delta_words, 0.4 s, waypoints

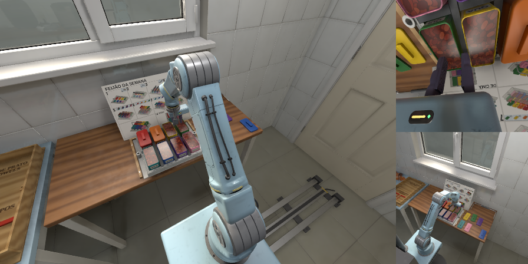R -122 555 605, 0 100 -1, -90 0 -44, 26. Base. Camera 660, 0 72 69, 100 0 0

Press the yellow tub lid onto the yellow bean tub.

R right 138 down 43 away 72 cw 2 open 1 B500500500
